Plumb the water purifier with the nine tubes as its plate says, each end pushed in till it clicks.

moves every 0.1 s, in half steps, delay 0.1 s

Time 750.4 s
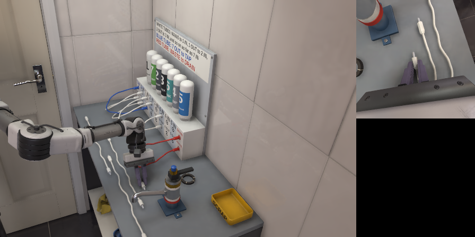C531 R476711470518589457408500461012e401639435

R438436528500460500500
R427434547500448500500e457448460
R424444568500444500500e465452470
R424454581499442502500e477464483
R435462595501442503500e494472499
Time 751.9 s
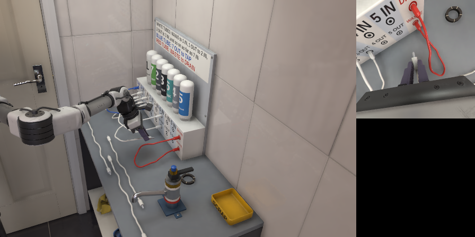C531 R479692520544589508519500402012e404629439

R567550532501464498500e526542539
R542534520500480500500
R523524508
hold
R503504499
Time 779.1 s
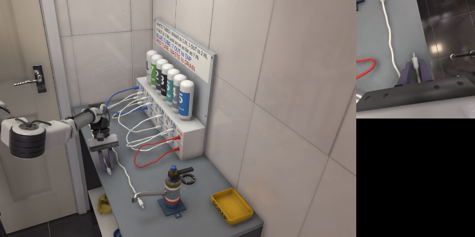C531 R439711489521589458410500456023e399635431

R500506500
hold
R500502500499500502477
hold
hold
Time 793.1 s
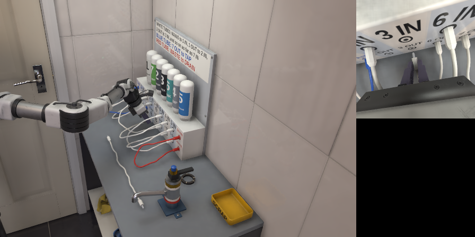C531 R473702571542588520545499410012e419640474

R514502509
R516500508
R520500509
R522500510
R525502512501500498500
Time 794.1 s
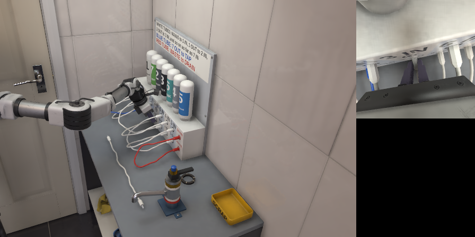C531 R478702574541589519544499410012e420641480

R516502508
R509502504e499498493
R500502500504500495500e499492488
R495502497501500498500e498498490
R493502497e499500493
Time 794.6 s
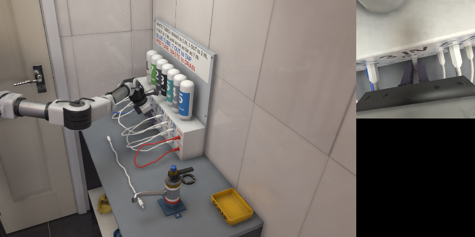C531 R478702574542589520544500410012e420640479

R493500497500500500500
hold
hold
hold
R493500497499500502511
hold
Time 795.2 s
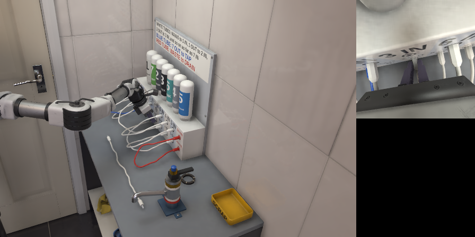C531 R478702574543588521544500410012e420640478

hold
hold
R498498499
R496492498
R486478493500492500500
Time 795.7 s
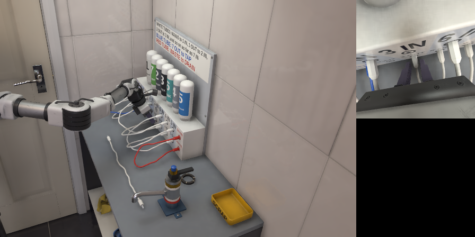C531 R477702573542588520544500410023e420640477

R469464485500476500500
R456458477500460500500
R444460469500448500500e482480425
R437470466500442500500
R431478463499440502500
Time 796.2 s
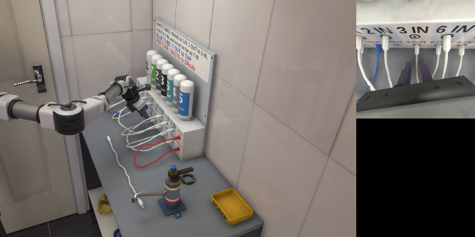C531 R467693568535588531568499427023e418637466

R429488462499438502500
R428494461499438502500e470512433
R428500459502438501500e469514439
R428500459502440501500
R428502457499440502500
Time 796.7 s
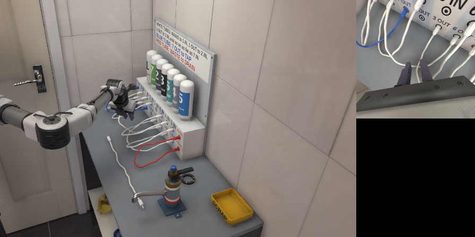C531 R448691557511589545597500477023e409639446

R428500457499438502500
R431504454500438500500e473520463
R435508451500438500500e474518466
R447522457497444501500
R465542470499450502500
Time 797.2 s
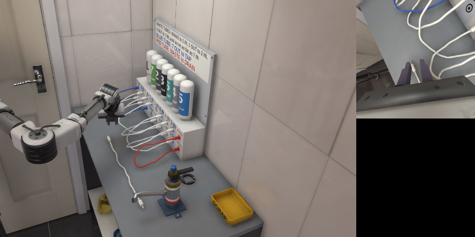C531 R432692546489589545597500524023e403643438

R483550485499464502500
R494540495500482500500
R496522498
hold
hold
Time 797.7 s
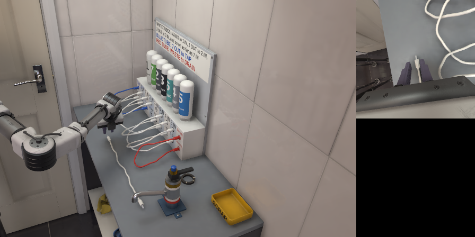C531 R428701543480589541590500544023e402650437

hold
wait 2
R502508501
R503518499498502499500e500500500
R503532499498504499500e498508499
R504540497500506500500e495516497
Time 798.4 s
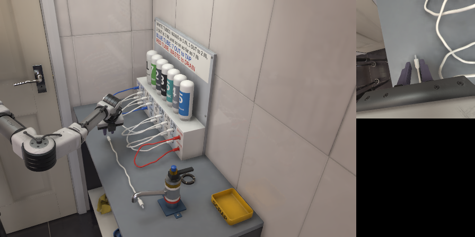C531 R429704543481589541590500543023e402650437

R503542499e496520500
R503536499
R500524500
R500516500
hold
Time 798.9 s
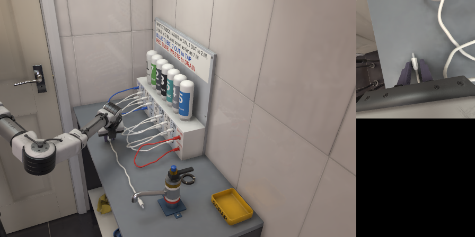C531 R429711543481589541591500541023e401654437

hold
hold
R500504500500500500477
hold
hold
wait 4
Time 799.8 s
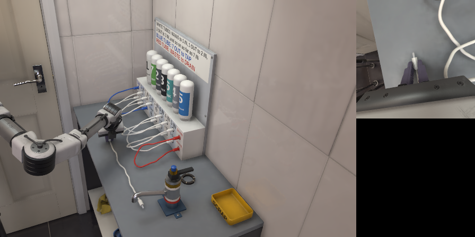C531 R429712543481589542591500541012e401655437

hold
R501496503
R500486504
R495460511
R491436520
R481414540e526450524
R474404559499504502500
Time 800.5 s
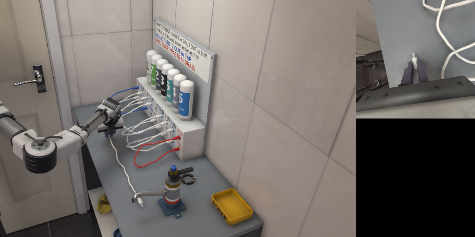C531 R428705545481589542591500541012e402652438

R471408570497522507500
R475420572497542512500
R485428575499554515500e527446541
R498432574499556515500
R527446573500556518500
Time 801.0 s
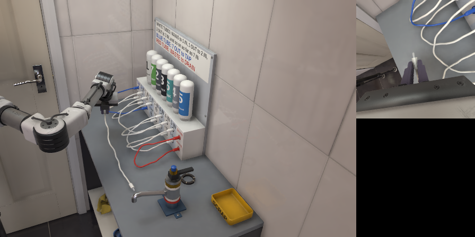C531 R423681563487589544599508513012e411635451

R556462569501556516500
R583482553504556515500e519482549
R596494536504556515500e512486535
R604500518507556514500e508496521
R606504506507556512500e505500513
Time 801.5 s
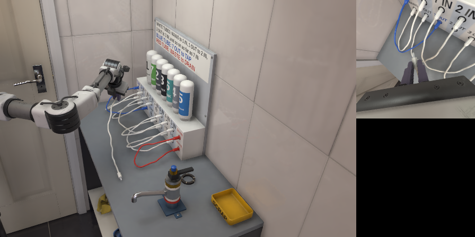C531 R437675577496587549593521470012e416630461

R605508492509556513500e501504503
R603516484510556511500
R587534488510556511500
R569558499511554510500
R535582519512550508500e506528512
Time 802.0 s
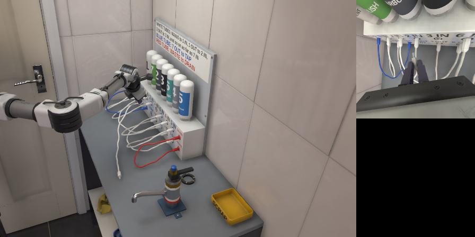C531 R464679576513583554562535430012e417634463

R510596531511544505500
R492590540505528503500
R488576539502512501500e509530533
R491550529
R494528517
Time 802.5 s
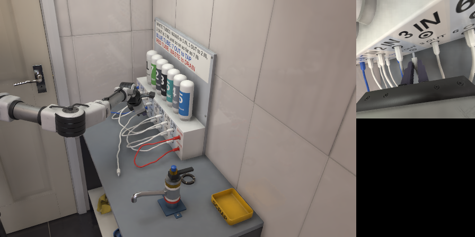C531 R466700584525581554541542419012e418641469

R497510505
hold
hold
hold
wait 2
R505500504
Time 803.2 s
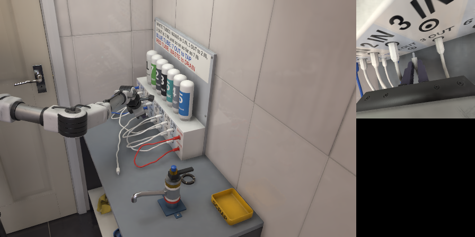C531 R465702585525580554541542419012e418642470

R510498507
R514498509
R516500508
R520500509
R522500510
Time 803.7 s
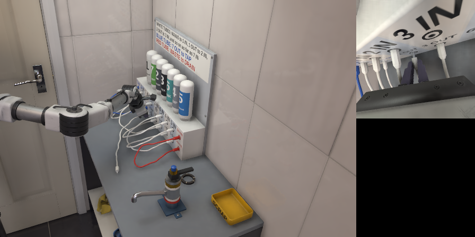C531 R468702587525581554541542419012e419643472

R524500514503502499500
R530502516504502495500
R530502516
R533502518
R532502517503504493500
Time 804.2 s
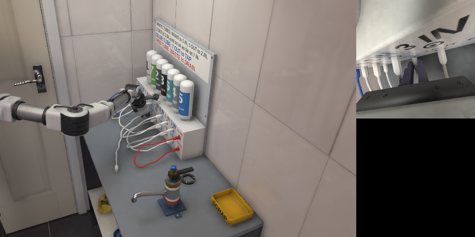C531 R471702588523581553541542419012e419644476

hold
R517502510e502496505
R508502506504502495500e501492498
R501502503e498496490
R495500497
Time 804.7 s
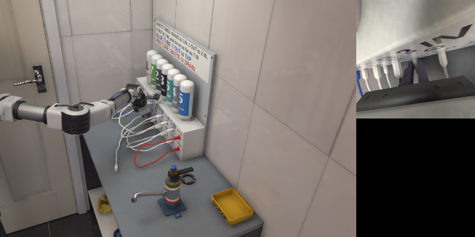C531 R471702588524581554541542419012e420643476

R494500499501500498500
hold
R494500499
hold
hold
R495500497500500500511
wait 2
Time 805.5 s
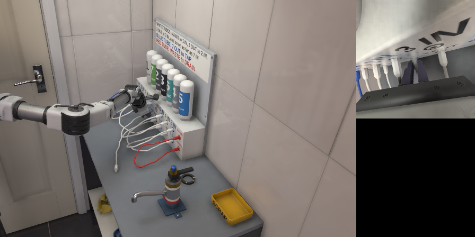C531 R471702588526580554541542419012e419643475

hold
hold
hold
R496494500
R495488497
R493468488
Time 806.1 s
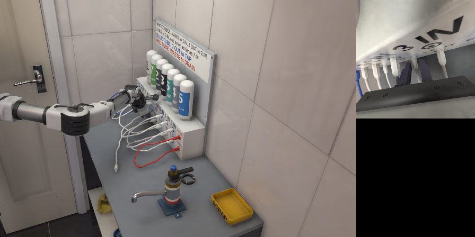C531 R471702587525580554541542419022e419643474

R490444473
R486416456e489456448
R477398436
R465394419e471444416
R456412406e460450403
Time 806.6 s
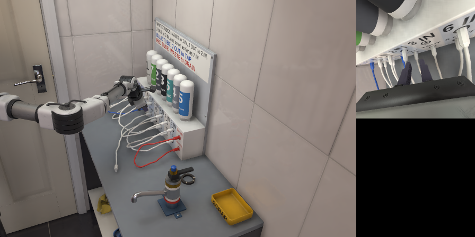C531 R466682575526580554541542419023e415632460

R449436403499508502500e452454404
R442454402496524500500e446444413
R440470407492540498500e446432428
R440484412487552498500
R444494414487558498500
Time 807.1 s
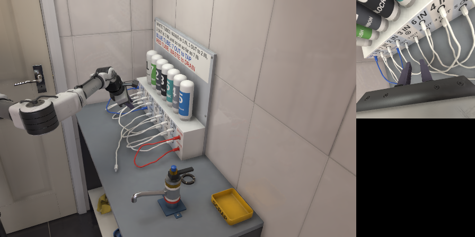C531 R453671554536581545525538411023e405621443

R444500414487560500500e462438478
R446502413486560502500e473464483
R449502412486560502500e483486485
R455504408487560505500
R462502402487560505500e487498485
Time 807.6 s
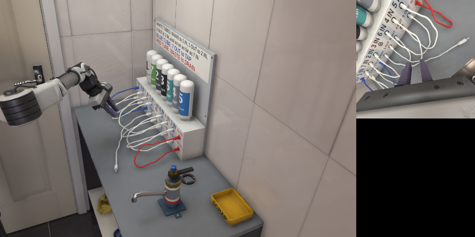C531 R439670530552585510473527408023e396609435

R475502399486560507500e489506481
R493504399488560507500e488504483
R515508403489560510500e489492490
R535512408490560511500e496490503
R544530421490560511500
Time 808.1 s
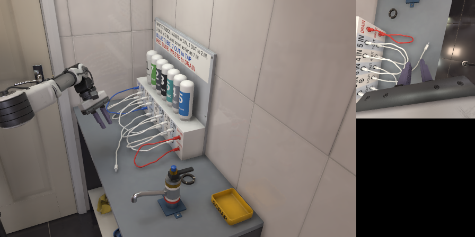C531 R438671507544587479433517428023e393609432

R541556437490560511500
R530578455491558514500e539524534
R519590469494558513500e543530540
R509590480495554511500e542542538
R502586490498546510500e537556529
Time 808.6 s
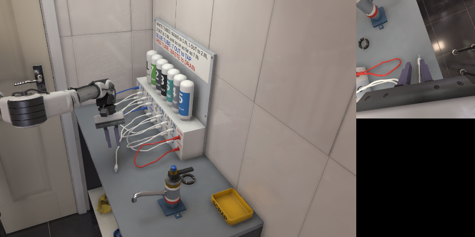C531 R446690494515588456403504475023e402615440

R502568496498532508500e527548522
R500544500e515530511
R500522500500504500500e505510504
Re500502500
hold
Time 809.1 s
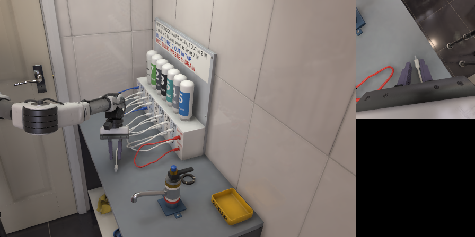C531 R446700493505588453401500489023e406622443

hold
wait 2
R499508502500498500500
R499520502
R498534504500496500500
R499544502500494500500
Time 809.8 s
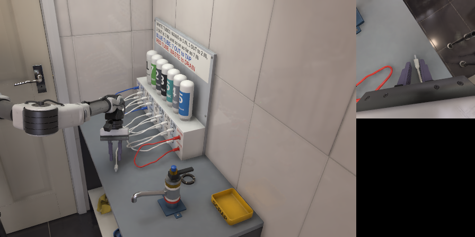C531 R446703494506588454401500488023e406623443

R499542502
R500536500
R502524501
R500516500
hold
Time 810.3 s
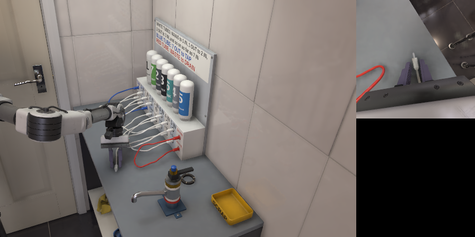C531 R446711494507588454401500485023e407629444

hold
R500504500500500500478
hold
hold
hold
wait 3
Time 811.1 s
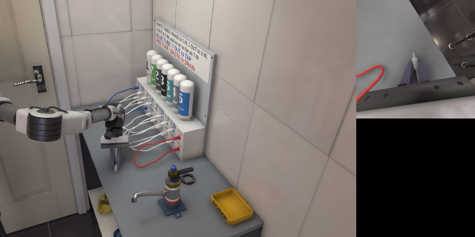C531 R446711494507588454401500486012e407629444

hold
R502496501e501490503
R502486501500498500500
R502460501500486500500
R502434505502472501500
R507410514502458501500e479438488
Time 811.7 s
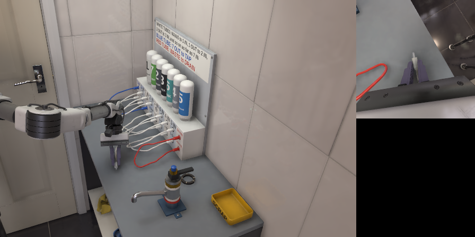C531 R446704495511589455403500476012e406624442

R511404527500448500500e480434495
R515404543500444500500e485440504
R520412556500442500500e491452509
R524426571500442500500e501462521
R527440584500442500500e510474529
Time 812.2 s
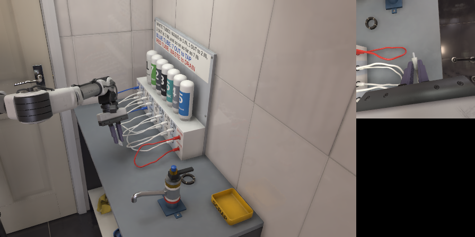C531 R450683504529589464422500438012e403612442

R529456593500442500500e518488537
R531470599500442500500e523498540
R533482604502442501500e526506543
R533492604502442501500e526510543
R533500604501442498500e527518546
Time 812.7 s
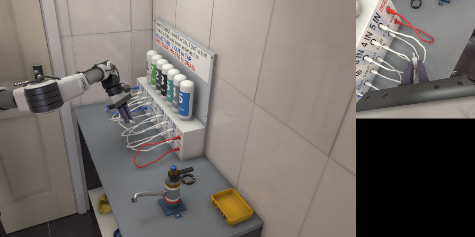C531 R458675531542589484467500406012e409609454

R533504604501442498500e527522546
R533508604500442500500e527526546
R533514602500442500500e524526547
R534524600502440501500e524536547
R535532594503442499500e522542546
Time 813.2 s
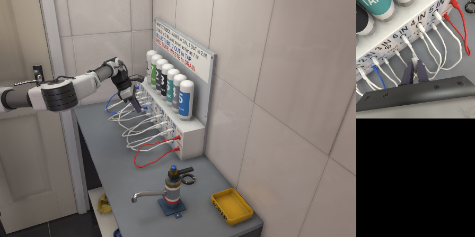C531 R466677555545589505512499401012e414614464

R532542577500450500500e520546538
R528548558501462498500e516544532
R519540534500478500500e508528520
R509526513e505520509
R503510504500498500500e501506503
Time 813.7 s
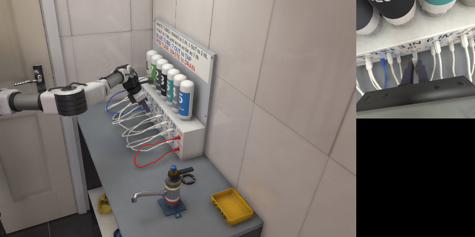C531 R472686570541589519544499410012e418624474

hold
hold
hold
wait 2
R506500501
R512500503
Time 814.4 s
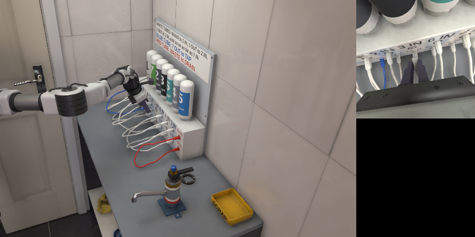C531 R472687571541589520544499410012e419625474

R514500507
R516500508
R520500509
R522500510
R526500510501502498500
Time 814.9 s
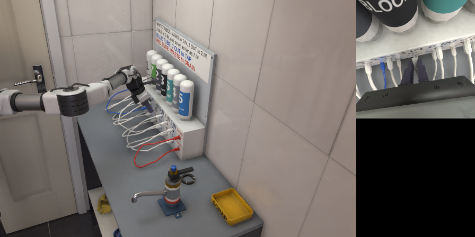C531 R476687572540589520545500410012e419626478

R528500511502502496500
R528500511503500495500
R528502511
hold
hold
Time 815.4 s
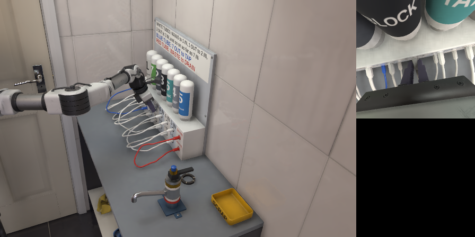C531 R478687574539590519545499411012e420627480

R517500506
R510500502504502495500
R501500498e498490490
R495500496e497488488
R494500495501500498500e498494490
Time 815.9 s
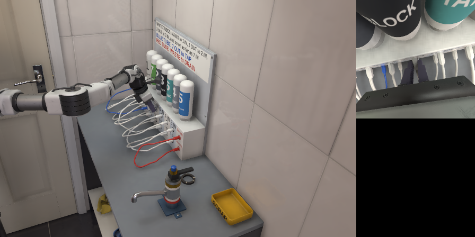C531 R478687574540589520544500410012e420626479

hold
hold
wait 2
R494498495499502502511
hold
hold
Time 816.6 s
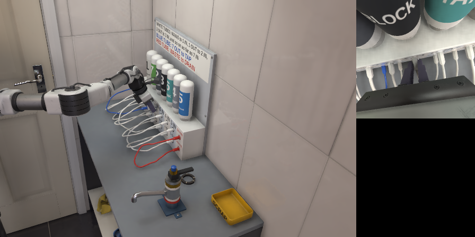C531 R478687574541589521544500410012e419626478

R495498496
hold
hold
R500496500
R498488499
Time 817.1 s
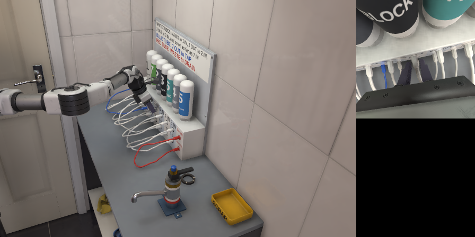C531 R478687573540589520544500410023e419626478

R495468497501500498500
R491444496503500495500
R484414492504500491500e489456477
R477388489506500487500e481438469
R466376484507500486540e475432459
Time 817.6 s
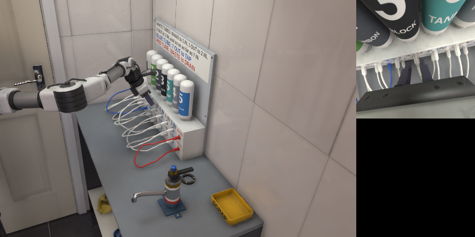C531 R475673572544587522544500410023e418621475

R457374479507500486540e470434455
R442388473507498486540e468450445
R425404462507500486540e471478435
R407432454508500484540
R393464445508500484540
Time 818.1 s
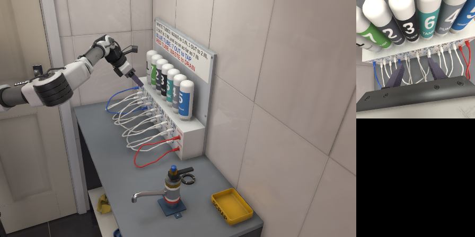C531 R460645565555579527544500410069e411607462

R392494447507500486534e459492423
R409510454505500489500e465496439
R437516470503500495500e477500460
R466518484
R486512493
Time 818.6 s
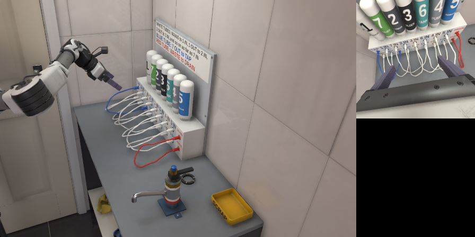C531 R439645554563571531544500410110e402606445

R496506498
hold
hold
hold
hold
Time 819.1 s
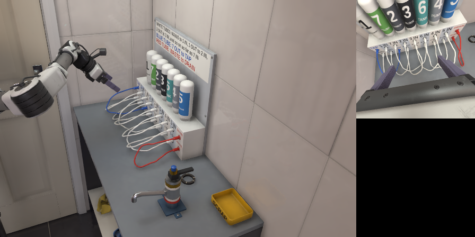C531 R438646553563572531544500410110e402607445

hold
hold
hold
hold
hold
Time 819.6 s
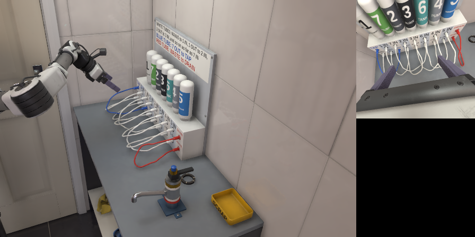C531 R438646553563572531544500410110e402607445

done
